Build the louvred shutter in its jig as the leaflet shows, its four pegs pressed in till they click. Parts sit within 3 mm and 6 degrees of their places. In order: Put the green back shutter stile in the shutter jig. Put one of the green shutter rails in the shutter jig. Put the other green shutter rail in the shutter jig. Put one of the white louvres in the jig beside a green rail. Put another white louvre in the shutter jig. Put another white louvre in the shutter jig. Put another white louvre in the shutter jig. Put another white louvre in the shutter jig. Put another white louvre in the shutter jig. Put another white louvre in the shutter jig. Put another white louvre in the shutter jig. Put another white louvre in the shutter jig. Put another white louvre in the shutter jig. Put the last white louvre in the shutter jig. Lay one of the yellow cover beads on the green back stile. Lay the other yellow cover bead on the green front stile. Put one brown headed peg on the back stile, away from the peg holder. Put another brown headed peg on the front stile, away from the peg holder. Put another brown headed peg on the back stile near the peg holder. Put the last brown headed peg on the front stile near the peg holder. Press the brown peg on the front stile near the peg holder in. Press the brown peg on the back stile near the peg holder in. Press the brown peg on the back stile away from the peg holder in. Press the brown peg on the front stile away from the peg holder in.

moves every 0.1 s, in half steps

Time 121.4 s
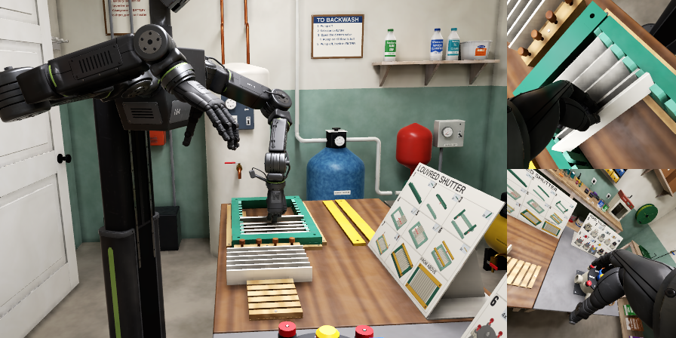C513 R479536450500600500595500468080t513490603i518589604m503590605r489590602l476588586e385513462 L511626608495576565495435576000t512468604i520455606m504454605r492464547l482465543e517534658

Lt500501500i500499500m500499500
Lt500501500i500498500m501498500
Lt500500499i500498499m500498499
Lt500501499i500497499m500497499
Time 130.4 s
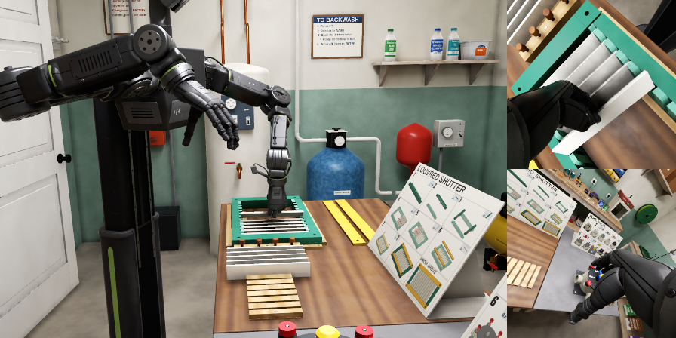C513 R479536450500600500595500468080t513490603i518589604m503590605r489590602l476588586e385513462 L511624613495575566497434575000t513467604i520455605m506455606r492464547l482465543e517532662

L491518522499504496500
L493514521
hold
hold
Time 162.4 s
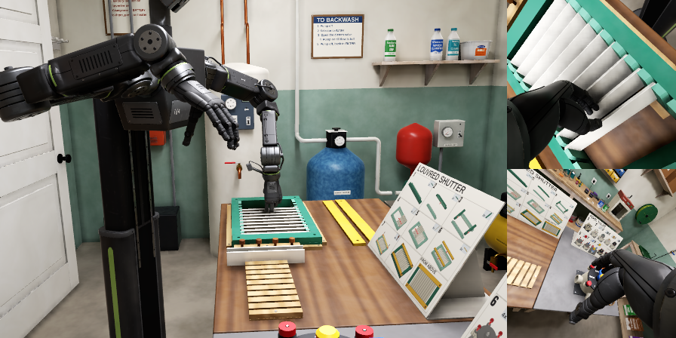C513 R479536451500600500595500468080t513490603i518589604m503590605r489590602l476588586e385513462 L509626640498575566492434575014t512474605i520449605m505448604r491466551l482466546e505526682

L499498501i500497500m501494502l500500503
L499494504m501493502r500500504l500500502
L497480503
L497462494i500499500
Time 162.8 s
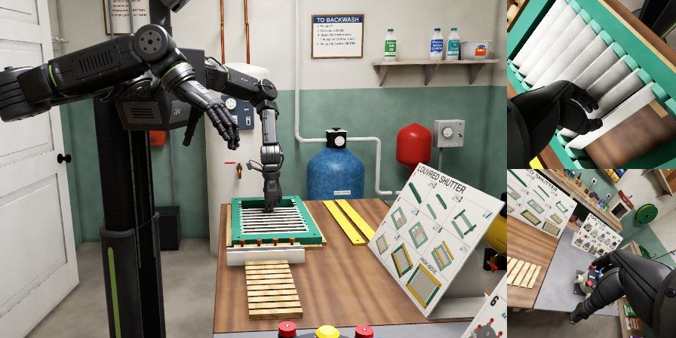C513 R479536451500600500595500468080t513490603i518589604m503590605r489590602l476588586e385513462 L509625641498575566492434575017t513474605i520446605m506443605r491466555l482467549e505525683

L498448466492500500500i500501500l501500501e504476504
L497444433483500500500m499504500
L495458397475500500500m499506500
L492476374469500499500
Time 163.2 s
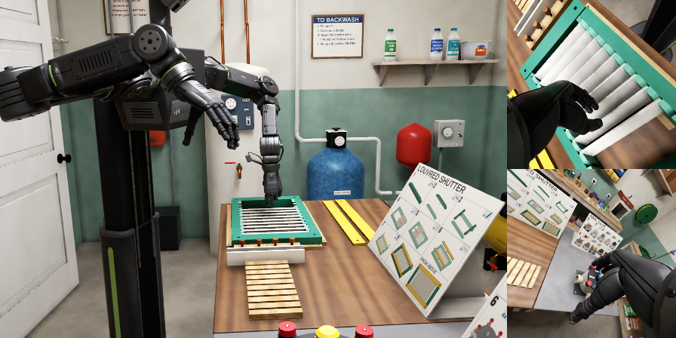C513 R479536451500600500595500468080t513490603i518589604m503590605r489590602l476588586e385513462 L509617632498580560492440580016t513474605i520447605m505444606r491466556l482467550e506522682

L493492363463500499500
L493498357462502498500
L491500356460502499500
L491500356459502498500e529538435
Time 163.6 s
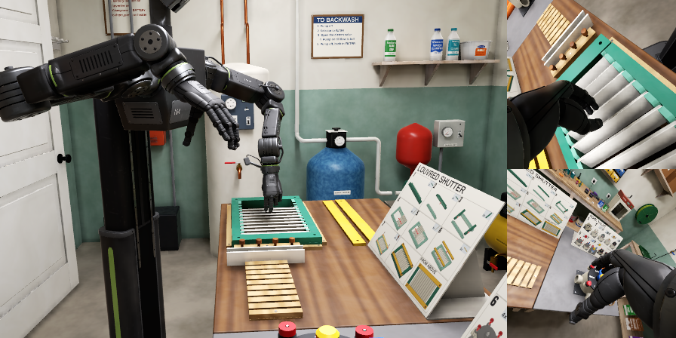C513 R479536451500600500595500468080t513490603i518589604m503590605r489590602l476588586e385513462 L508617605499591541492459591015t513474605i520447605m505446606r491466556l482467550e511528674

L491502356459500498500
L493502357459500498500
L493502357460500499500
L493502357459502498500
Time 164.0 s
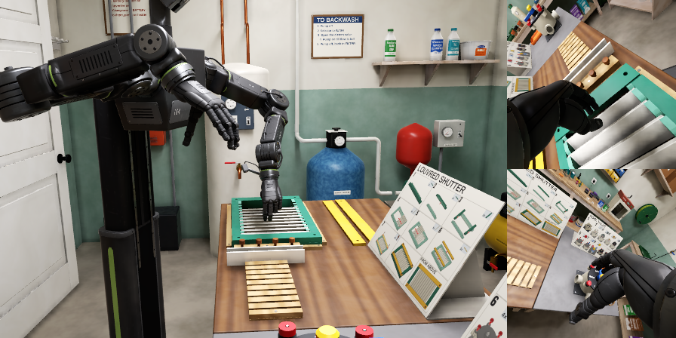C513 R479536450500600500595500468080t513490603i518589604m503590605r489590602l476588586e385513462 L507617581499598521492479598015t513474605i520447605m505446606r491466556l482467550e515535663

L491502358459502498500
L491502358459502498500
L491504358459500498500e491558422
L491508358462500498500
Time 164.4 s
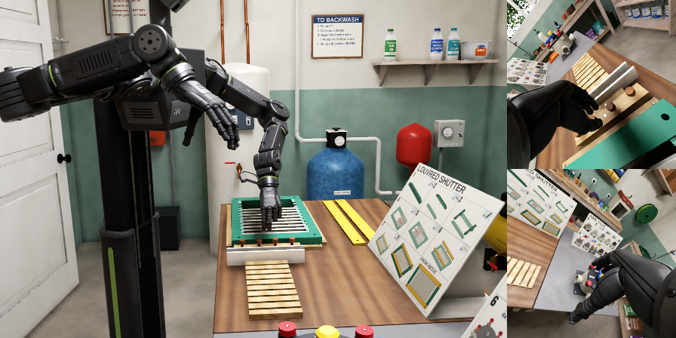C513 R479536450500600500595500468080t513490603i518589604m503590605r489590602l476588586e385513462 L506618560500600502493498600015t513474605i520447605m505446606r491466556l482467550e515544651

L494520367468500498500
L494538384479500498500
L496550421487500498500
L497554456
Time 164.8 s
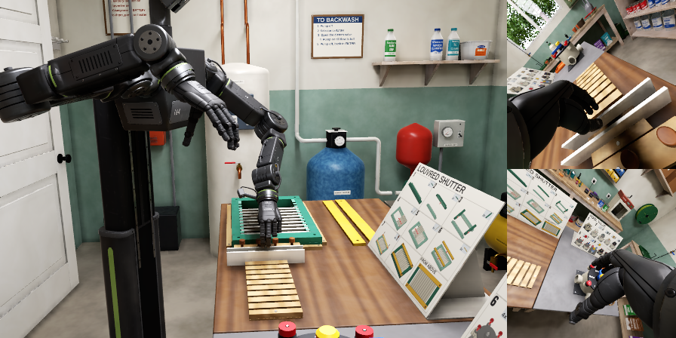C513 R479536450500600500595500468080t513490603i518589604m503590605r489590602l476588586e385513462 L505624539500599487493513599015t513474605i520447605m505446606r491466556l482467550e512552637

L497540486
L499522499
hold
hold
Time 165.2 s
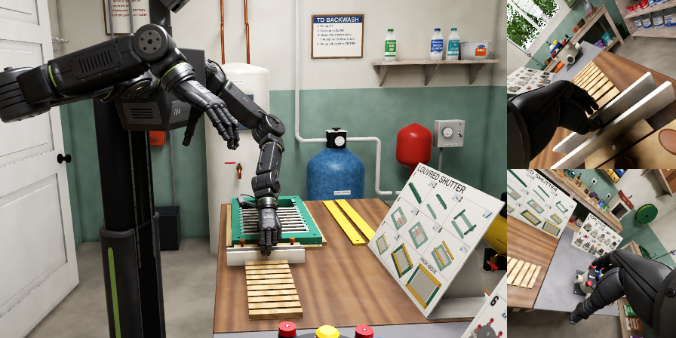C513 R479536451500600500595500468080t513490603i518589604m503590605r489590602l476588586e385513462 L505628537501599487493514599015t513474605i520447605m505446606r491466556l482467550e510555634

hold
Lt500497500i500503500m500504500
Lt500494500i500505500m500506500
Li500505500m500506500
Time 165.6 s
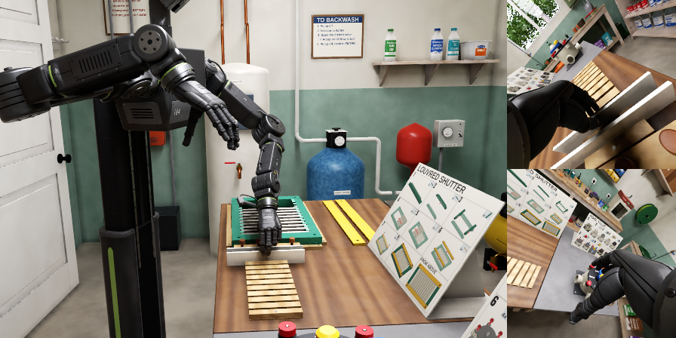C513 R479536450500600500595500468080t513490603i518589604m503590605r489590602l476588586e385513462 L505628537501599487493513599008t513471605i520450606m505451606r491466556l482467550e510555634

Lt500494500i500506500m500506500
Lt500494500i500506500m500506500
Lt500499499i500506499m500501499
Lt501489496i499504498m500505497
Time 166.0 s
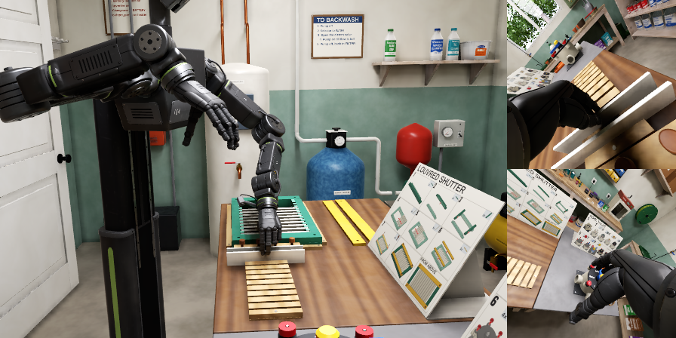C513 R479536450500600500595500468080t513490603i518589604m503590605r489590602l476588586e385513462 L505628537501599487493513599003t513470606i520455606m505454606r491466556l482467550e510555634

Lt503473486i497511494m499512492r500500498l500500498
Lt506460475i495517490m498518488
Lt507460473i495520489m498520487r500500497
L499494501l501500498
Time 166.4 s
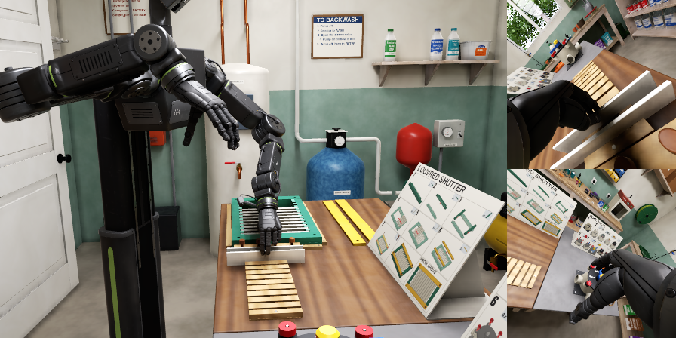C513 R479536450500600500595500468080t513490603i518589604m503590605r489590602l476588586e385513462 L505628538501599487493513599000t513467604i520454605m506454605r491466553l482467548e510555634

L499474501r500500498
L499446504t506462474r500500498l501500498
L500414514503500500500r500500498l500500498
L501398530507500502500
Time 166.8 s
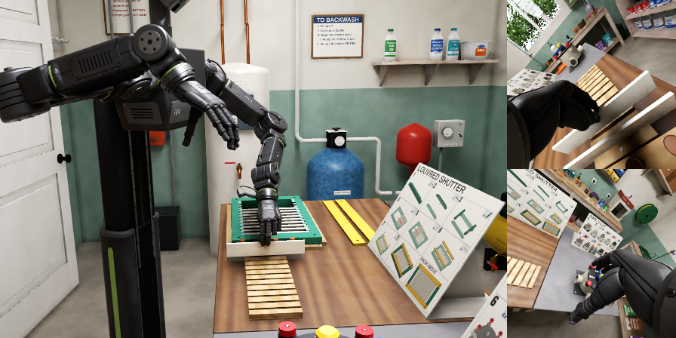C513 R479536450500600500595500468080t513490603i518589604m503590605r489590602l476588586e385513462 L505619538501599487493513599000t513466604i520454605m505454605r492466551l482467546e512553636

L504418568518500502500r500500498l500500498
L505452603528500503500e536430560
L505482632537500503500e529430567
L506498644540500504500r500499498l500499499
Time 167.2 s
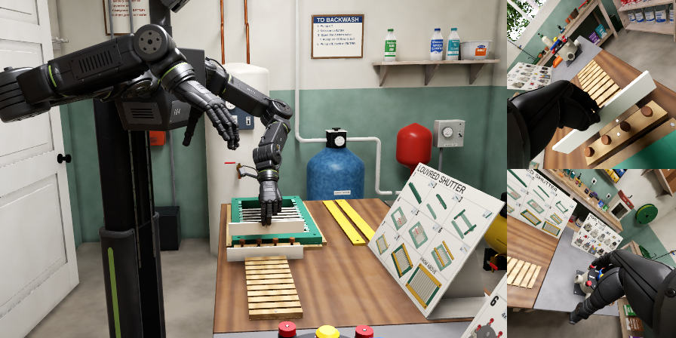C513 R479536450500600500595500468080t513490603i518589604m503590605r489590602l476588586e385513462 L506611554500600502493498600000t513466604i520454605m505454605r492466549l482467544e517543645

L506504647542500504500
L507506649542500504500
L506506647542502504500
L506506647542502504500
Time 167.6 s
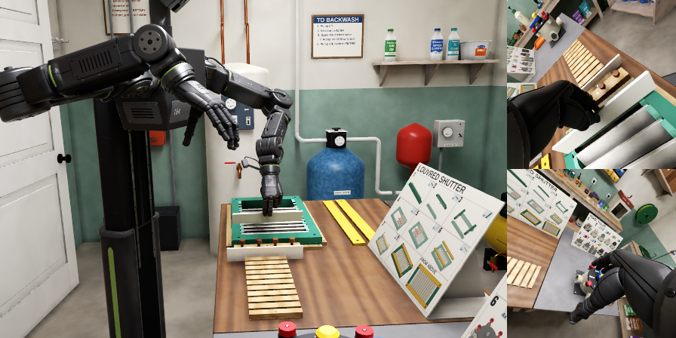C513 R479536450500600500595500468080t513490603i518589604m503590605r489590602l476588586e385513462 L507612578499597524493476597000t513466604i520454605m505454605r492465548l482466543e518534657

L507506649544500502500
L507506649545500504500e491454556
L507508649545500504500
L509508647542500504500
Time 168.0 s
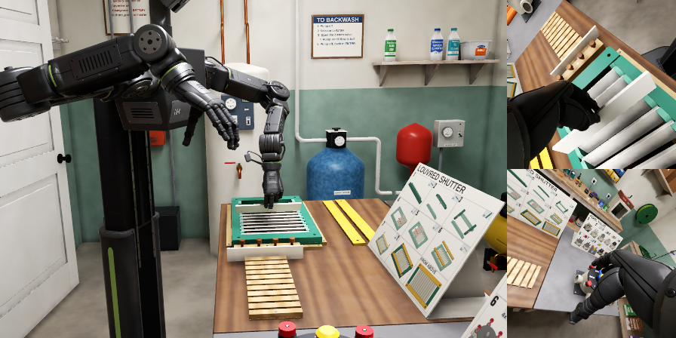C513 R479536451500600500595500468080t513490603i518589604m503590605r489590602l476588586e385513462 L509612602497589546494454589000t513466604i520454605m505454605r492465548l482466543e516527667

L507510649542500504500
L506512647541500502500
L503520644534500503500
L500532636527500502500
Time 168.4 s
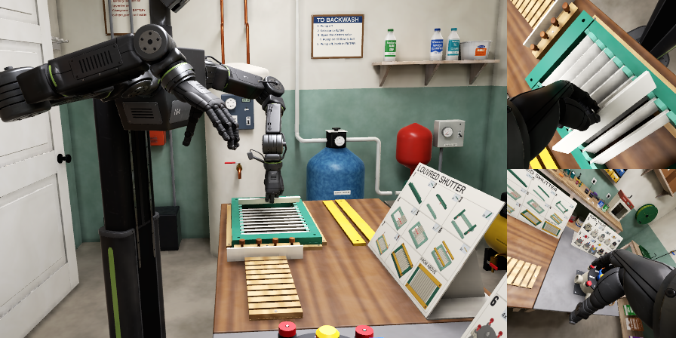C513 R479536451500600500595500468080t513490603i518589604m503590605r489590602l476588586e385513462 L510614626496578563495437577000t513466604i520454605m505454605r492465548l482466543e511523676

L497536615e467490543
L496534585
L496522551
L497512525
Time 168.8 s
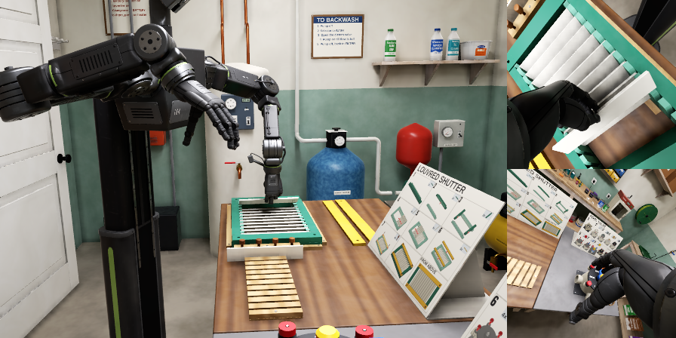C513 R479536451500600500595500468080t513490603i518589604m503590605r489590602l476588586e385513462 L509619639496574567495433574000t513466604i520454605m505454605r492465548l482466543e506522682

L498504510
hold
hold
hold
L497504511494496503500
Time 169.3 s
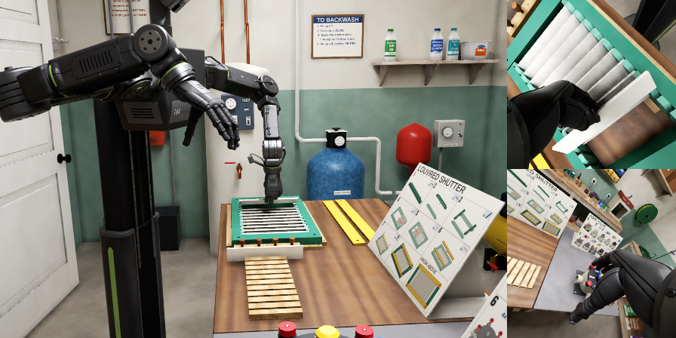C513 R479536451500600500595500468080t513490603i518589604m503590605r489590602l476588586e385513462 L509620640496574567495433574000t513466604i520454605m505454605r492465548l482466543e506522683

L497508520490492507500t507463475i495521488r500499499l500499499
L495512524490492507500
L497512523
L498512516497498503500
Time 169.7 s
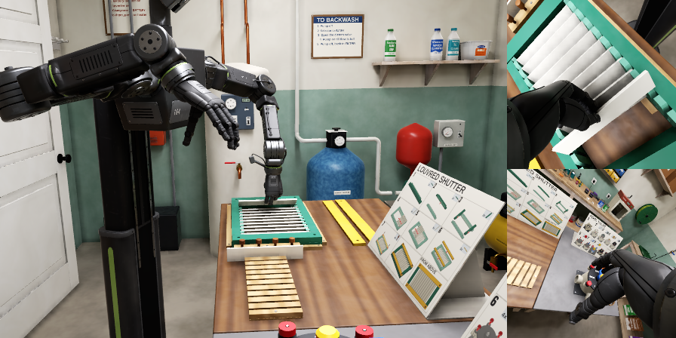C513 R479536451500600500595500468080t513490603i518589604m503590605r489590602l476588586e385513462 L509622643491577563494436577000t513466604i520454605m505454605r492465547l482465542e504521685

L500510511499500504500
L506508509
L508506509500502500500
L507504507500502497500
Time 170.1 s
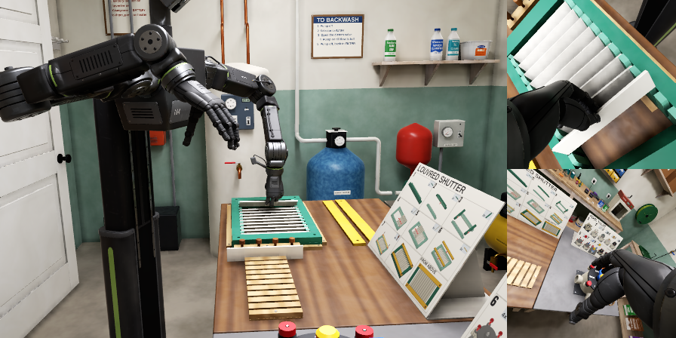C513 R479536451500600500595500468080t513490603i518589604m503590605r489590602l476588586e385513462 L510623645490577563496437577000t513466604i520454605m505454605r492465547l482465542e503521685

L501504507500504494500
L496506507500502494500
L494510508500502494500
L493514515500502494500
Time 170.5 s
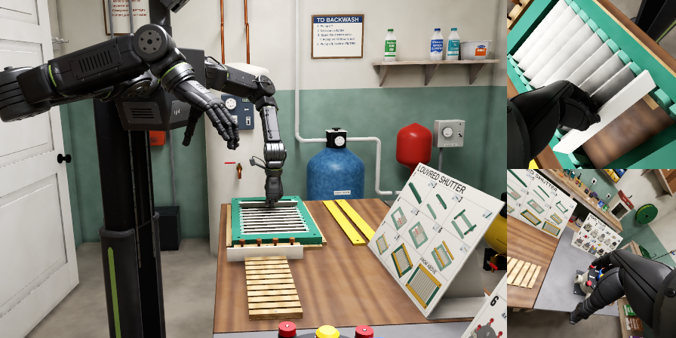C513 R479536451500600500595500468080t513490603i518589604m503590605r489590602l476588586e385513462 L510624646493577563495437577000t513466604i520454605m505454605r492465547l482465542e503522686

L491516522500504497500
L491514520500504497500
L494508514
hold
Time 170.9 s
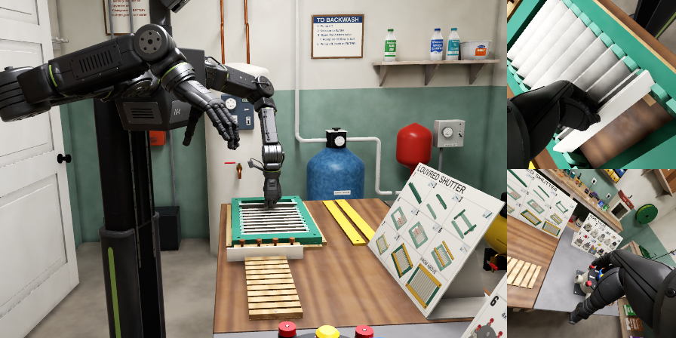C513 R479536451500600500595500468080t513490603i518589604m503590605r489590602l476588586e385513462 L509627648495577563495437577000t513466604i520454605m505454605r492465547l482465542e502522687

hold
hold
Lt504470484i497516492m499516491r500499500
Lt501489496i499506498m500506497r500499500
Lt500501500i501500500m500499500r500501500
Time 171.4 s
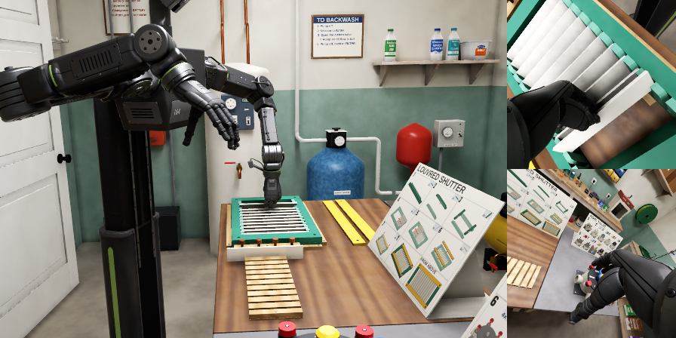C513 R479536451500600500595500468080t513490603i518589604m503590605r489590602l476588586e385513462 L509627648496577563495437577001t512468604i519454605m505454605r492464547l482465542e502522687

Lt501501500i501499500r500501500
Lt501501500i500498500m500498500
Lt500501500i500498500m500498500
Lt500505500i500494500m500494500r500500501l500500501
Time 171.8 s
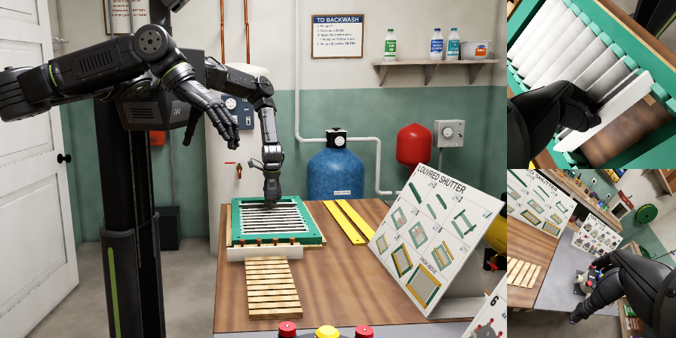C513 R479536451500600500595500468080t513490603i518589604m503590605r489590602l476588586e385513462 L509627648496577563495437577006t513470604i519451605m505451606r492465547l482465542e502522687

Lt500505500r500502502l501502502
Li500497500m500494500r500501505l500501503
Lm500495500l500501505
Li501498500m500495500r500500503l500501504
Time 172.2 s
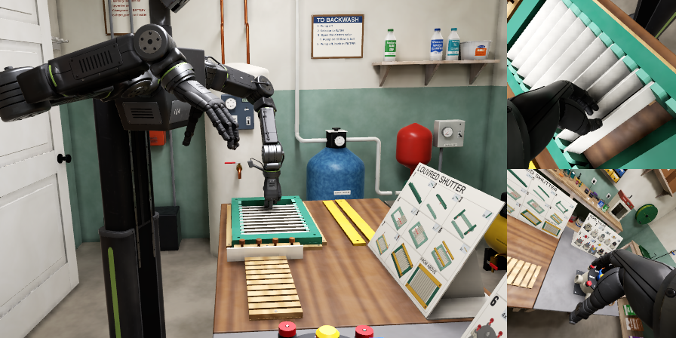C513 R479536451500600500595500468080t513490603i518589604m503590605r489590602l476588586e385513462 L509626648496577563495437577013t513474604i519448605m505448604r492466552l482466547e502522687

L499498501m500495501r500500502
L499494504r500500502l501501502
L497478503
L499462496497500500500m501497502r500500502
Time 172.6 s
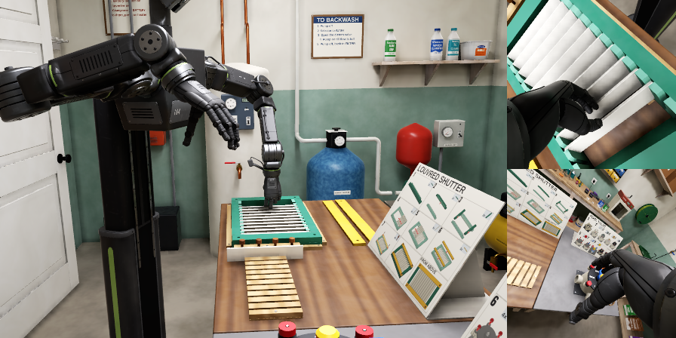C513 R479536451500600500595500468080t513490603i518589604m503590605r489590602l476588586e385513462 L509625649496577563495437577016t513474604i520446605m505444605r492466554l482468549e501521688

L498448466492500500500m500500501l500500501
L496444432484500498500m500503500
L493458395476500498500i500501500
L494476373470500498500
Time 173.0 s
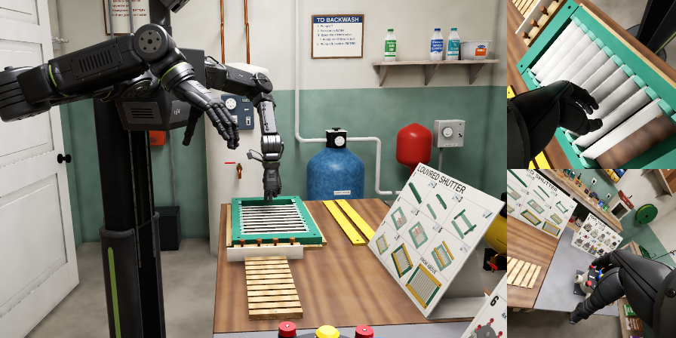C513 R479536451500600500595500468080t513490603i518589604m503590605r489590602l476588586e385513462 L509617640496582558495442581016t513474604i520446605m505446606r492466555l482468550e501519688

L493492360465500498500
L491498356462500498500
L490500354462498498500
L490502354462500498500
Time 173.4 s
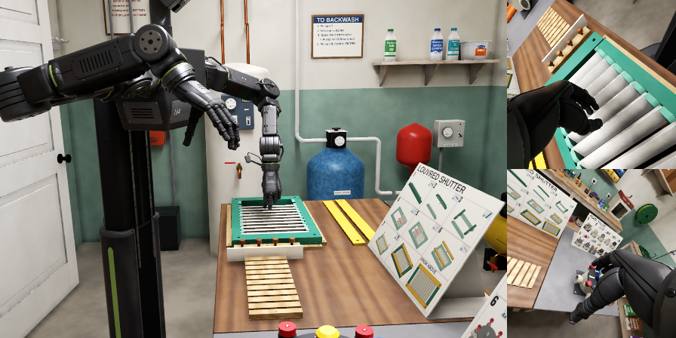C513 R479536451500600500595500468080t513490603i518589604m503590605r489590602l476588586e385513462 L508617613497592539494461592015t513474604i520447605m505447605r492466555l482468550e507525681

L490502354462498498500e534546434
L493502354460500496500e529548433
L493502354460500496500e524550430
L493502354460500496500
